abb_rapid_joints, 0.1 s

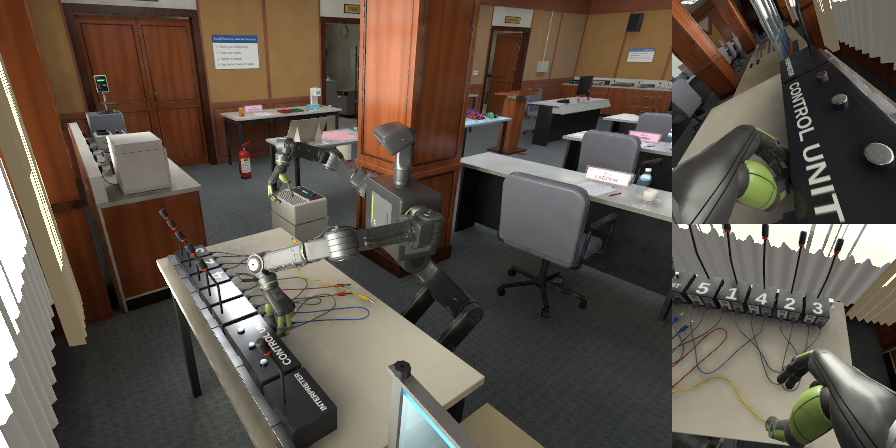R joints 136 79 -111 105 -68 89 -141, 379 -341 1080, -34 36 -87, 93 0 -36, 44, tips 15 17 124, 24 76 125, 7 77 125, -10 41 66, -21 39 60. L joints 94 11 -122 59 -89 103 -16, 550 217 843, 10 14 -99, 46 -89 -8, 7, tips 10 -39 123, 25 -61 126, 3 -61 126, -10 -43 56, -22 -42 51. Torso joints 363. Base. Camera 710 1195 1642, -31 -86 -40, -94 34 0
T_ROB_R: MoveAbsJ [135.8,79.4,-110.7,104.9,-68.3,88.6,-141.2], vmax, fine, tool0;
T_ROB_R: g_MoveTo 44.3;
T_ROB_R: Set_thumb [15.0,17.2,124.2];
T_ROB_R: Set_index [23.5,76.4,125.5];
T_ROB_R: Set_middle [6.5,76.7,125.2];
T_ROB_R: Set_ring [-9.5,40.6,65.9];
T_ROB_R: Set_little [-21.3,39.3,59.5];
T_ROB_L: MoveAbsJ [94.4,10.7,-121.9,58.7,-89.4,103.5,-15.8], vmax, fine, tool0;
T_ROB_L: g_MoveTo 7.0;
T_ROB_L: Set_thumb [9.9,-38.7,122.7];
T_ROB_L: Set_index [24.9,-60.7,125.6];
T_ROB_L: Set_middle [2.8,-60.7,125.7];
T_ROB_L: Set_ring [-10.0,-43.1,55.8];
T_ROB_L: Set_little [-21.7,-41.5,50.9];
Set_torso [362.8];
Set_base [0.0,0.0,0.0];

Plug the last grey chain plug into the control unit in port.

T_ROB_R: MoveAbsJ [135.6,79.2,-110.8,104.6,-68.3,88.4,-141.4], vmax, fine, tool0;
T_ROB_R: g_MoveTo 44.8;
T_ROB_R: Set_thumb [15.0,16.6,123.9];
T_ROB_R: Set_middle [6.1,77.2,125.1];
T_ROB_R: Set_ring [-9.5,40.6,66.1];
T_ROB_R: Set_little [-21.1,39.3,59.5];
T_ROB_L: MoveAbsJ [94.4,10.7,-121.9,58.7,-90.4,102.4,-15.4], vmax, fine, tool0;
T_ROB_L: g_MoveTo 0.0;
T_ROB_L: Set_thumb [19.1,-67.8,108.5];
T_ROB_L: Set_index [21.2,-43.5,119.0];
T_ROB_L: Set_middle [4.9,-42.3,117.1];
T_ROB_L: Set_ring [-10.3,-42.5,56.0];
T_ROB_L: Set_little [-21.1,-40.7,51.8];
Set_base [0.2,0.0,0.0];
